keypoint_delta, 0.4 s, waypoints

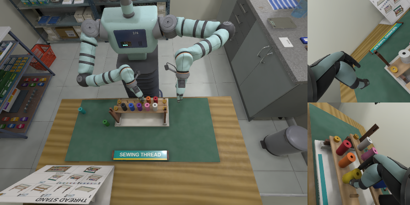R -126 786 456, 0 100 0, 56 0 -83, 17, tips 12 19 105, 12 60 105, 5 38 53. L 97 646 382, -1 100 0, 1 0 100, 25, tips 12 -13 104, 12 -65 105, 5 -36 62. Base. Camera 913, -5 88 48, 100 5 0

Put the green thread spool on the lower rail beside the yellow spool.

R500498500495500506504500494t500495500i500505500m500499508 L500500500500500496500500505t500500500m500500499 B500500500
